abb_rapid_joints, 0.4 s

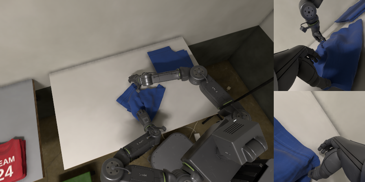R joints 89 16 -101 71 60 -56 59, 661 -29 30, 0 -1 -100, 99 13 0, 57, tips 13 4 104, 17 74 105, 3 74 105, -11 75 102, -23 75 92. L joints 105 44 -128 142 12 -68 107, 436 85 53, 32 -11 -94, -89 30 -34, 58, tips 13 -4 105, 17 -74 105, 3 -74 105, -11 -75 102, -23 -73 92. Torso joints 614. Base. Camera 276 303 1080, 29 -27 -92, -67 -74 1
T_ROB_R: MoveAbsJ [88.6,16.3,-100.5,70.5,60.4,-56.4,59.1], vmax, fine, tool0;
T_ROB_R: g_MoveTo 57.3;
T_ROB_R: Set_thumb [12.6,4.3,104.2];
T_ROB_R: Set_index [17.4,74.0,105.1];
T_ROB_R: Set_middle [3.2,74.4,105.4];
T_ROB_R: Set_ring [-10.8,74.7,102.1];
T_ROB_R: Set_little [-23.0,75.2,91.7];
T_ROB_L: MoveAbsJ [105.1,43.8,-128.2,142.2,11.7,-68.3,106.6], vmax, fine, tool0;
T_ROB_L: g_MoveTo 57.7;
T_ROB_L: Set_thumb [12.7,-4.0,104.7];
T_ROB_L: Set_index [17.5,-74.4,105.0];
T_ROB_L: Set_middle [3.3,-74.3,105.4];
T_ROB_L: Set_ring [-10.7,-75.0,101.9];
T_ROB_L: Set_little [-22.8,-73.1,92.2];
Set_torso [614.3];
Set_base [0.0,0.0,0.0];

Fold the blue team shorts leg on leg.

T_ROB_R: MoveAbsJ [89.3,16.1,-99.9,70.1,61.2,-57.0,58.2], vmax, fine, tool0;
T_ROB_R: g_MoveTo 57.1;
T_ROB_R: Set_thumb [12.7,4.6,104.2];
T_ROB_R: Set_index [17.5,74.8,104.9];
T_ROB_R: Set_middle [3.1,74.6,105.4];
T_ROB_R: Set_ring [-10.7,74.7,102.0];
T_ROB_R: Set_little [-23.4,75.1,91.8];
T_ROB_L: MoveAbsJ [107.4,44.5,-127.0,143.1,14.8,-67.9,105.5], vmax, fine, tool0;
T_ROB_L: g_MoveTo 57.4;
T_ROB_L: Set_thumb [12.8,-4.3,104.7];
T_ROB_L: Set_index [17.6,-74.6,105.0];
T_ROB_L: Set_middle [3.8,-75.0,105.0];
T_ROB_L: Set_ring [-10.7,-75.1,101.8];
T_ROB_L: Set_little [-23.5,-75.9,91.4];
